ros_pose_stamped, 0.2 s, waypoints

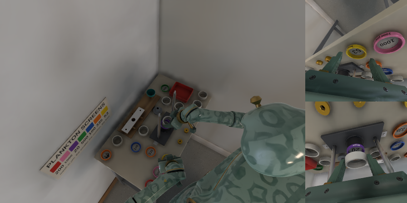R 478 -53 103, 48 23 -85, -43 90 0, 57. L 331 66 36, 49 -21 -85, 41 91 1, 72. Base. Camera 116 291 1051, 46 -30 -83, -57 -82 -1
right_pose: {position: {x: 0.4780, y: -0.0528, z: 0.1033}, orientation: {x: -0.212, y: 0.938, z: 0.062, w: 0.267}}
right_gripper: {position: 0.0568}
left_pose: {position: {x: 0.3311, y: 0.0659, z: 0.0363}, orientation: {x: 0.202, y: 0.939, z: -0.056, w: 0.272}}
left_gripper: {position: 0.0725}
base: {forward: 0.0000, left: 0.0000, turn_left: 0.000}

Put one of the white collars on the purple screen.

right_pose: {position: {x: 0.4859, y: -0.0489, z: 0.1007}, orientation: {x: -0.198, y: 0.940, z: 0.060, w: 0.272}}
right_gripper: {position: 0.0520}
left_pose: {position: {x: 0.3315, y: 0.0656, z: 0.0363}, orientation: {x: 0.201, y: 0.939, z: -0.056, w: 0.273}}
base: {forward: -0.0001, left: 0.0002, turn_left: 0.000}
